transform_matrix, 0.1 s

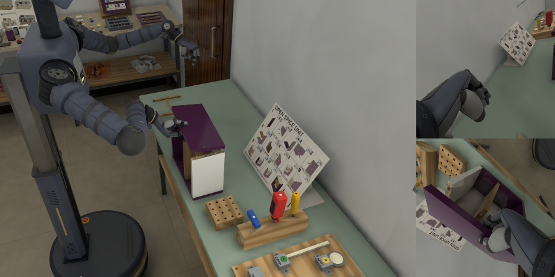R 509 -141 1146, 99 13 -3, -3 -6 -100, 9, tips 17 34 124, 24 58 125, 7 57 125, -10 43 56, -22 42 51. L 621 360 1166, 13 -26 -96, -87 43 -24, 0, tips 21 -44 80, 17 -48 124, 6 -43 74, -10 -40 66, -23 -39 60. Base. Camera 360 -1386 2086, 15 76 -63, 98 -19 1
right matrix: 0.129 -0.028 0.991 0.509 -0.990 -0.055 0.127 -0.141 0.051 -0.998 -0.035 1.146; gripper: 0.009; thumb: 0.017 0.034 0.124; index: 0.024 0.058 0.125; middle: 0.007 0.057 0.125; ring: -0.010 0.043 0.056; little: -0.022 0.042 0.051
left matrix: -0.473 -0.871 0.132 0.621 -0.864 0.430 -0.261 0.360 0.171 -0.238 -0.956 1.166; gripper: 0.000; thumb: 0.021 -0.044 0.080; index: 0.017 -0.048 0.124; middle: 0.006 -0.043 0.074; ring: -0.010 -0.040 0.066; little: -0.023 -0.039 0.060
base: 0.000 0.000 0.000

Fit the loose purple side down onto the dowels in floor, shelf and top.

right matrix: 0.130 -0.023 0.991 0.508 -0.990 -0.055 0.128 -0.140 0.052 -0.998 -0.030 1.142; gripper: 0.000; thumb: 0.022 0.080 0.097; index: 0.018 0.031 0.110; middle: 0.004 0.034 0.111; little: -0.021 0.042 0.051
left matrix: -0.473 -0.871 0.132 0.620 -0.864 0.430 -0.262 0.360 0.171 -0.238 -0.956 1.167; index: 0.017 -0.047 0.124; ring: -0.010 -0.040 0.067
